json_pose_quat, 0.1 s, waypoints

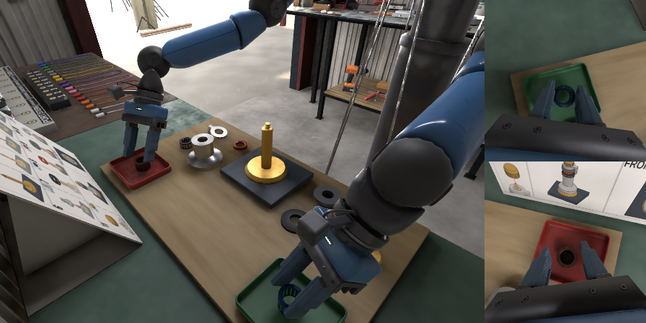R 705 -327 58, 51 25 -82, 43 -90 0, 50. L 710 149 63, 52 -25 -82, -43 -90 0, 36. Base. Camera 886 257 441, -53 -60 -60, -73 68 -3
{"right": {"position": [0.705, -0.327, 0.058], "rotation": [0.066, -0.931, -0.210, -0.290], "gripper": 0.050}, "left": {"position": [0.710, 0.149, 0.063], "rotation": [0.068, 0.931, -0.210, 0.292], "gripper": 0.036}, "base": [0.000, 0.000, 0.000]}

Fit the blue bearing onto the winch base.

{"right": {"position": [0.687, -0.329, 0.079], "rotation": [0.084, -0.917, -0.262, -0.287], "gripper": 0.053}, "left": {"position": [0.692, 0.126, 0.121], "rotation": [0.085, 0.917, -0.264, 0.288], "gripper": 0.026}, "base": [0.000, 0.000, -0.001]}
